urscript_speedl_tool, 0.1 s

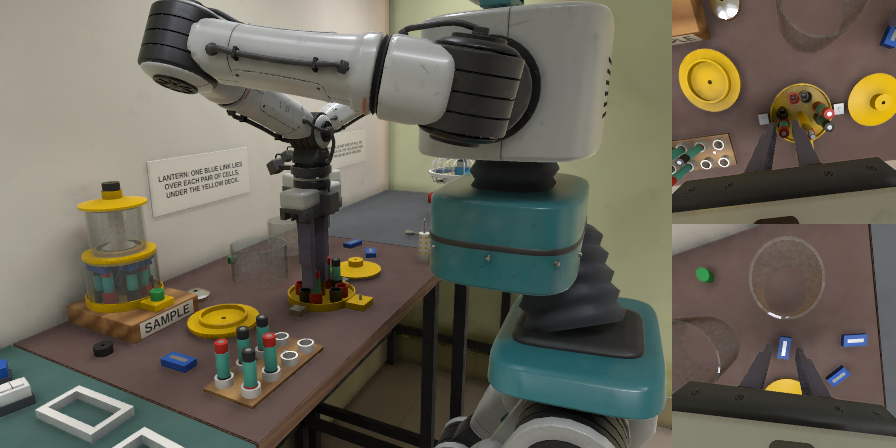R -58 324 1092, 0 100 0, 81 0 59, 42. L -45 311 831, 0 100 0, 49 0 87, 29. Base. Camera 367, -1 25 97, 100 2 0

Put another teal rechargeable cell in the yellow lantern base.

speedl(in_tool([0.000, 0.000, 0.000, 0.00, 0.00, 0.00]), a=5) # right
rq_move(171) # right
speedl(in_tool([0.000, 0.000, 0.000, 0.00, 0.00, 0.00]), a=5) # left
rq_move(193) # left
set_base([0.000, 0.000, 0.00])
